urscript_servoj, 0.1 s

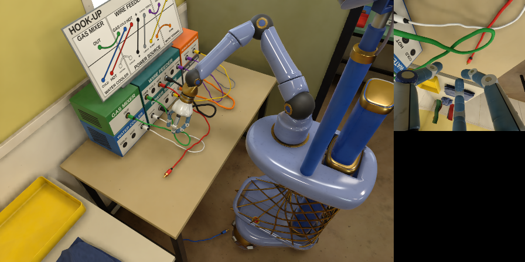R joints 35 52 69 113 -47 31 -108, 503 234 973, 15 48 -86, -95 30 0, 29, tips 0 -44 147, 11 6 147, -10 6 147. Torso joints 576. Base. Camera -28 849 1911, 36 -53 -76, -85 -52 -4
servoj([0.6102, 0.8994, 1.2072, 1.9745, -0.8229, 0.5351, -1.8880])
rq_move(203)
set_thumb([0.000, -0.044, 0.147])
set_index([0.011, 0.006, 0.147])
set_middle([-0.010, 0.006, 0.147])
set_torso([0.576])
set_base([0.000, 0.000, 0.0000])

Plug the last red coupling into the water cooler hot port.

servoj([0.5309, 1.0045, 1.1977, 1.9752, -0.8744, 0.5445, -2.0065])
set_index([0.010, 0.006, 0.147])
set_middle([-0.011, 0.006, 0.147])
set_base([0.000, 0.000, -0.0001])
